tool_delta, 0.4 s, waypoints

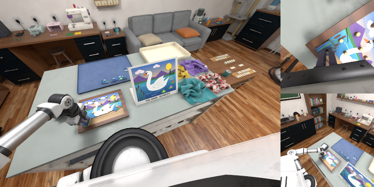R -345 569 217, 0 100 0, -3 0 100, 10. Base. Camera 612, 0 80 60, 100 0 0

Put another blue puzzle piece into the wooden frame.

R500500506500500500490 B500500500
